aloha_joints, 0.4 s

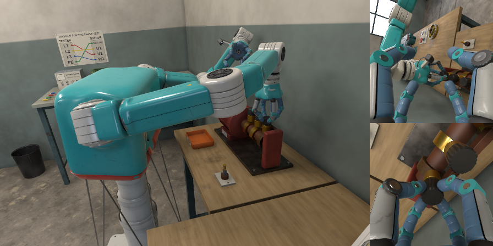R joints 102 25 -70 63 -84 98 -127, 536 -34 182, 1 -1 -100, 99 12 1, 22, tips 0 -18 121, 20 0 122, 0 18 121, -16 0 121. L joints 66 36 -1 85 -60 102 -149, 454 153 351, -28 -90 -33, -86 39 -34, 60, tips 0 37 123, 37 0 123, 0 -37 123, -37 0 123. Torso joints 340. Base. Camera 320 -767 505, -8 91 -40, 100 6 -8
[1.146, 0.627, -0.016, 1.481, -1.051, 1.776, -2.595, 0.47, 0.000, 0.037, 0.123, 0.037, 0.000, 0.123, 0.000, -0.037, 0.123, -0.037, 0.000, 0.123, 1.788, 0.431, -1.226, 1.097, -1.459, 1.703, -2.213, 0.18, 0.000, -0.018, 0.121, 0.020, 0.000, 0.122, 0.000, 0.018, 0.121, -0.016, 0.000, 0.121, 0.340, 0.000, 0.000, 0.000]

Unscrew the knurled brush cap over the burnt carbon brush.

[1.144, 0.628, -0.015, 1.486, -1.050, 1.775, -2.592, 0.47, 0.000, 0.036, 0.123, 0.037, 0.000, 0.124, 0.000, -0.037, 0.124, -0.037, 0.000, 0.124, 1.784, 0.428, -1.203, 1.099, -1.467, 1.717, -2.851, 0.06, 0.000, 0.008, 0.103, -0.018, 0.000, 0.091, 0.000, -0.020, 0.090, 0.020, 0.000, 0.090, 0.341, 0.000, 0.000, 0.000]
